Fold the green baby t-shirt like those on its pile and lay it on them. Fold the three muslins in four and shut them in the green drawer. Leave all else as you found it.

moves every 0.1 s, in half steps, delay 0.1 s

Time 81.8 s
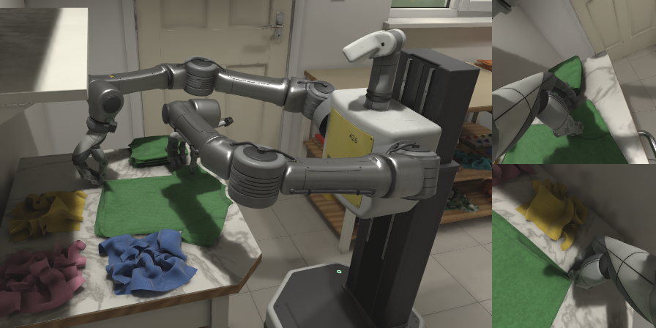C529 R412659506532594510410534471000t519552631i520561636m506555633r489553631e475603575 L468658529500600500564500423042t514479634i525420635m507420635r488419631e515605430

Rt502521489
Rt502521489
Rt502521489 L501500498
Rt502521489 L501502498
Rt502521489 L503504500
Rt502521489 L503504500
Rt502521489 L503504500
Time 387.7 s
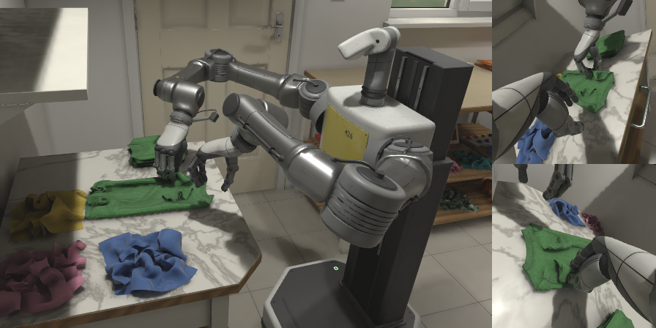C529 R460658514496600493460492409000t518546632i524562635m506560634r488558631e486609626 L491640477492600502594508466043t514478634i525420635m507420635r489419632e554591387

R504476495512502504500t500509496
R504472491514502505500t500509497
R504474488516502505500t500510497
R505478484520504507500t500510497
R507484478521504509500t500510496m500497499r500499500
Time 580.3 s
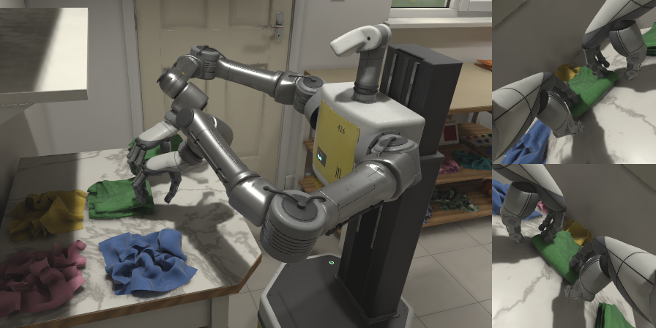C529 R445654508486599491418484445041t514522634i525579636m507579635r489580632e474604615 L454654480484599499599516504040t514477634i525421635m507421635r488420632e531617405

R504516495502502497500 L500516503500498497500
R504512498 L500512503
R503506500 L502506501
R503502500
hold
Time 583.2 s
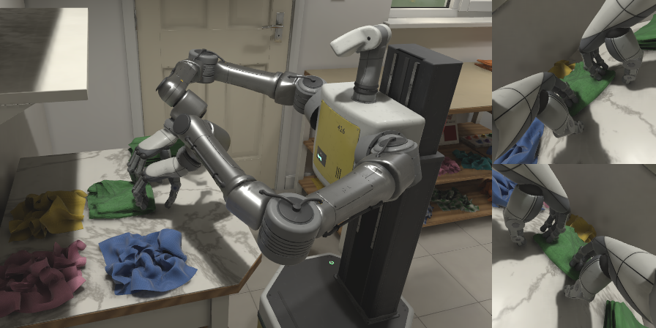C529 R445660508488599492417486446041t514522634i525580636m507579635r489580632e473607613 L454659481486599499599514505041t514478634i525421635m507421635r488420632e530619407

R503502500499500502500m499501501 L501506498499500504500
R503504500496500505500 L501508498498500506500
L503506500499500504500
R500506500t500502500i500498500m500498500r500498500 L501504498t500499500m500501500r500502500
R498506499t500504499r500495500 L498504499500500503500t500498500m500500501r500504500
R497506498500500503500t501509499i499495499m500497499r500494500 Lt500493499i500503500m500501500r500505500
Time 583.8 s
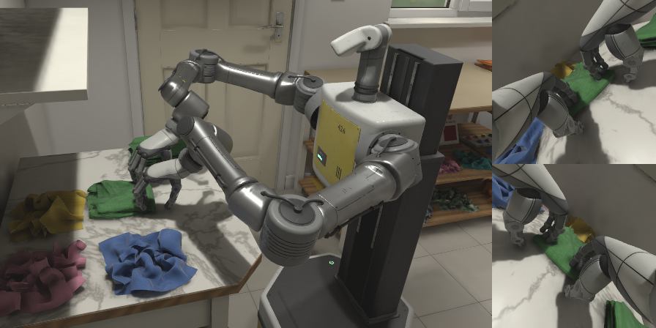C529 R445659508486599491418483446041t514522634i525579636m506579636r489579632e473607614 L454660481483598499598517505040t514477634i525421635m507421635r488420632e531620406

R497506498499502504500t501515497i499492498m500496498 L497504498500500503500t501487497i499506499m500503499
R497504498496502505500t501513498m500496499 L497504498499500504500t501487497i499507499m500503499r500503500
Rt500513497i500492499m500495500r500498500 L498502499t501486497i499509499m500504500r500502500
R500500500498500503500t500506498m500496500r500497500 L500502500499498504500t500493499i500506499m500503500r500502500
R498502499499500504500t498491503i501504502m500501502r500499500 L498502499499498504500t498509503i501498501m500500501
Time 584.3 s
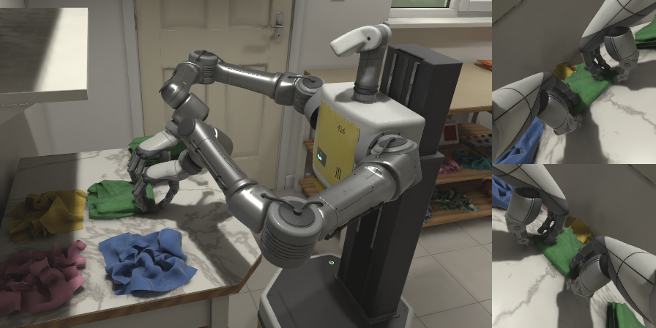C529 R444660507484598489418480447018t517538631i524571634m506574634r489573631e473608613 L453660481480598499598520505021t517463631i524428634m507425634r488426632e531621406

R498502499496500505500t498490504i501503502m500499501r500499500 L498502499499500504500t498509503i501499501m500502501r500503500
R498502499496500505500t498493503i500502501m500501501r500498500 L498500499499500504500i500500501m500503501
R498502499496500505500t500505499i499495499m500498500r500496500 L498502499499500504500t500500501i500502501r500503500
R498504499496500505500t501512497i499491498m500496499r500495500 L497502500501500506500t500501500i500499500m500499500r500503500
R497504498496500505500t501510497i500493498 L497504500500500507500t500495500i500501500m500501500r500504500
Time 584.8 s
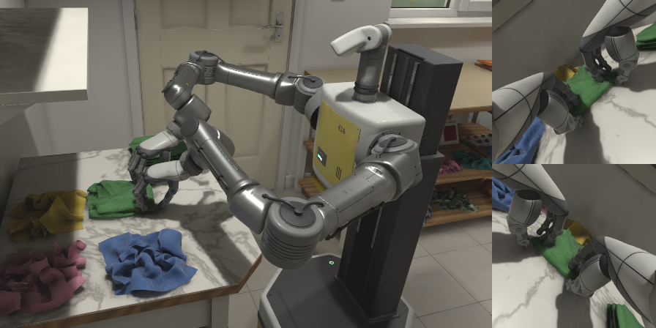C529 R444660507480597487419476447021t516534634i525571635m506572635r489570632e473609614 L452660481475597498597525505023t516468634i524430635m507429635r489429632e531621406

R498502499497500508500t500511496i500492498m500496499 L498504499500500507500t501489497i500505498m500503499
R500502500498500506500t500509497i499493498m500496499r500498500 L498504499500500507500t501483495i499509498m500505499
R500500500498500503500t500507498i499495499 Lt501485495i499508498m500505499r500501500
Rt499505499 Lt500490497r500501500
Rt499503499m500497500r500498500 Lt499494498i500504499m500504499r500502500
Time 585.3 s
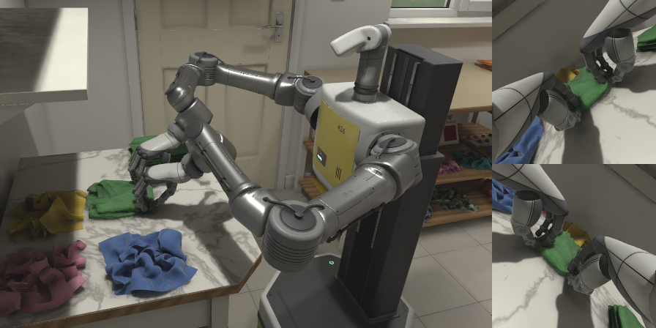C529 R443660506475596484420471448003t518546631i524563634m506568634r489565632e473610615 L451660481470595498595530505004t518454630i524436633m507432634r489433632e532622405

Rt499501500i500497499m500498500 L501500498t499496499r500502500
Rt499499501i500499500 Lt499498500i500503500m500503500r500502500
Rt499497501m500499500r500499500 Lt499501501i500502500m500501500r500502500
Rt499497501i500501500r500499500 Lt499502501i500501500
Rt499497501i500501501m500500501r500498500 Lt499503501m500501500r500502500
Rt499497501 Lt499504502i500499501m500500501
Rt499497501i500501501 Lt499504501i500498501
Lt499503501
R500502500 Lr500501500
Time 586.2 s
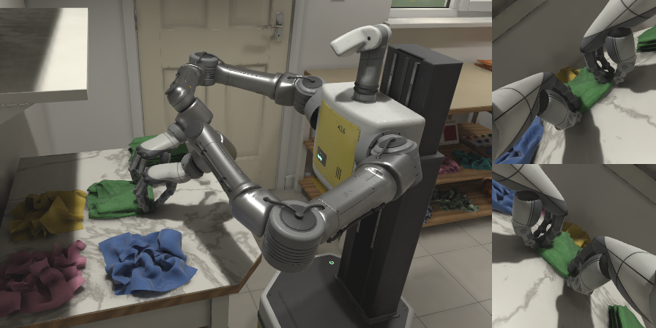C529 R443660506475596484420470448009t517540633i524564635m506567635r489562632e473610615 L451660481470595498595530505007t517459633i524437635m507435634r489438632e532622405

Lt499502501
hold
R500504500499500504500t499498500 L500500500499500504500
R499504502497500508500t499497501 L500500500500500507500
R499504502494500508500 L501502498500500507500
R499504502494500508500t500501500 L501502498500500510500t500501500
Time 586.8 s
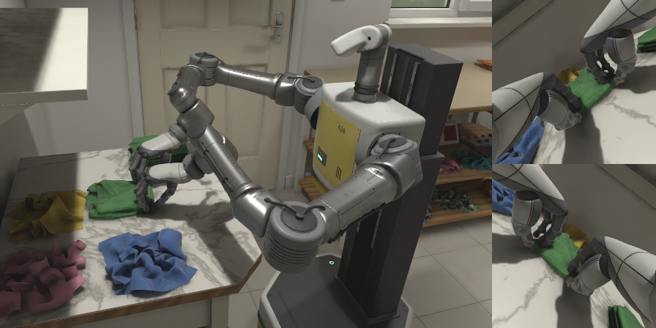C529 R443660506472594482421467448010t517539633i524564635m506567635r489562632e473610615 L451660481467594498594533505010t517461634i524436635m507434635r489439632e532623405

R499506502494500511500t500503500i500499500m500499500 L501502498499500512500t500502500r500499500
R498506499493500512500t500502500 L500502500500500513500t499503501r500496500
R500504500494500511500 L500502500500500513500i501499501r500495500
R500502500493500510500t499498500m500499500r500499500 L500502500499500512500
R500502500493500510500 L500502500499498512500t499504500
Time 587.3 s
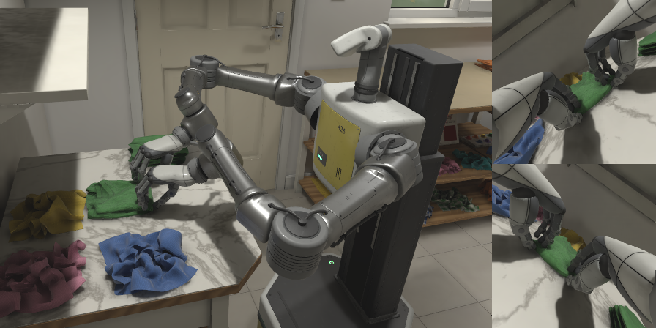C529 R442660506464590477424457450007t517542633i524564635m506567635r489562632e474613617 L451660481457590498590543505011t517462634i525435635m507434635r489435632e533625403

R502502501496500509500t499497501 L500502500500500510500
Ri501500500 L503502500500500507500
Lt499504501
Ri500501500
Rr500499500 L500502500t499505502
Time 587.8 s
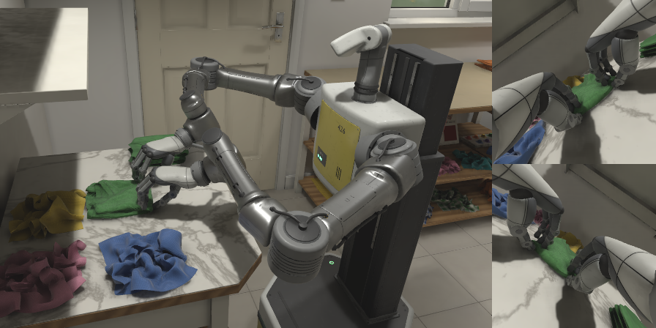C529 R442660506460588474427453452007t517541633i525564635m506566635r489561632e474615618 L451660481452588497588548505012t516463634i525435636m507434635r489434632e534627403

hold
Lt499506502
Rt499496501
hold
Lt499507501
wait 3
Lt499507502
R500500500 L503502500500500497500t498510502i500498500m500499501r500498500
R503494500501504496500t499495501i500501500r500503500 L503498500501498496500
R504490501502504494500t499493501i500503500m500501500r500507500 L503494500500496493500t498512501i500497500m500498500r500498500
R503484500504502491500t499491501i500505500m500503500r500508499 L502488501501496488500t498513501i500497500m500497500r500497500
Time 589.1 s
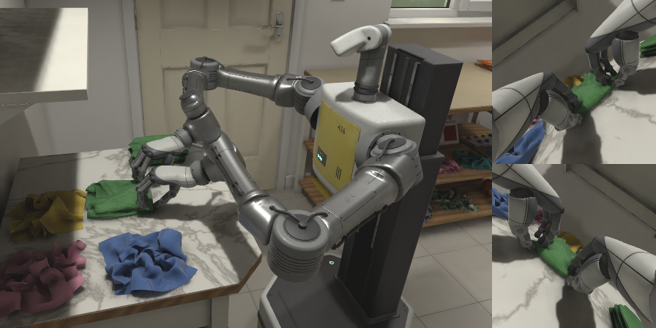C529 R442660506461589475425453452009t517540633i524564635m506566635r489560632e474615618 L451659481453588497588547505014t516464634i525434636m507433636r489432632e534626403

R498482499509502489500t499496500i500503500m500502500r500506500 L499484502501498486500i500499500m500498500r500499500
R496484495511500486500t499495500i500504500m500504500r500506500 L496484499501500483500t498510500i500496500m500496500r500496500
R496490495509500484500t500498500i500502500m500502500r500503500 L494488498502500481500t500498499i500497500r500498500
R494492495509500484500t499495500i500505500m500505500r500505500 L493492500502500481500t501497499i500494500m500495500r500495500
R494498495511500483500t500498500i500502500m500502500r500502500 L492498501502500481500t501495499i500497500m500498500r500498500
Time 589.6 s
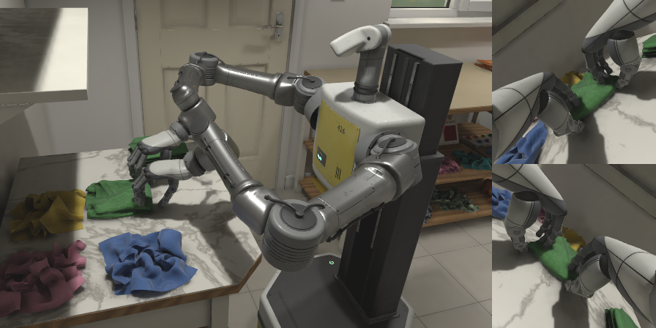C529 R442657505472594482420467450023t515531634i524570635m506571635r489571631e473609614 L450657481467594498594533507031t514476635i525429636m507429635r489428632e531620406

R494502495511500483500t499495500i500505500m500505500r500505500 L490504500500500480500t500501500i500495500m500495500r500495500
R494506495509500484500t500498500i500502500m500502500r500502500 L493506500502500481500t500501500i500498500m500497500r500497500
R495508496507500488500t499495500i500505500m500505500r500505500 L496510499501502486500t499504500i500496500m500495500r500495500
R498510496506500492500t499496500m500504500r500504500 L496510499502500491500
R500510497i500503500 L498510499501500496500t500502500
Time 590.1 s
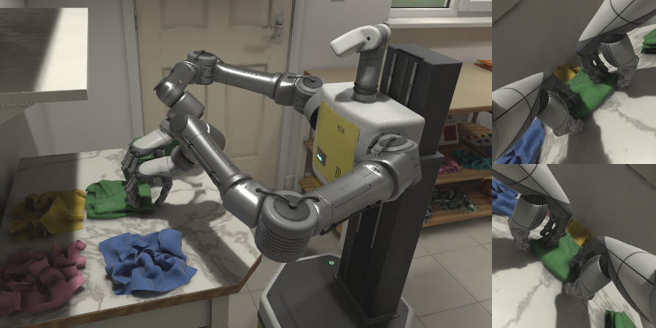C529 R440658505484598490417481448033t515527634i524575635m506575635r489576631e472608611 L448658481481598499598519507036t514475634i525424635m507424635r488423632e529619408

R501508498501500498500 L500508500500500497500i500498500
R503508500 L503508500
Rt500499500 L502508501m499499500
R501508498 Li499499500
Rt500500501i500499500m500498500r500498500 Lt500499500r500503500
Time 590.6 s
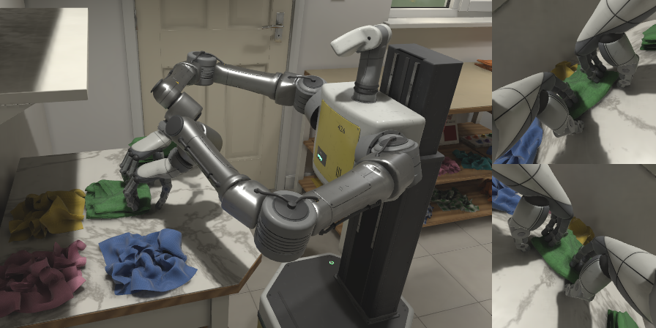C529 R440660505486599491416483448037t514525634i524578635m506579635r489579631e472608610 L448660481484599499598516507039t514477634i525422635m507421635r488421632e528620409

R498508499498500503500t500504500m500499500r500495500 L498508499500500503500t500495499i500503500m500502500r500506500
R498508499495500506500t501509499i500497500m500498500 L498508499501500506500t501490498i500505499m500503499
R497510498t501516496i500493499m500496499r500496500 L497508498500500507500t501484497i500508499m500505499
R497508498496500505500t501513497 L496506499t501488498
R498504496496500505500t500512497i500492499m500495499r500497500 L498504499499500504500t500487497i499509499m500504500r500502500
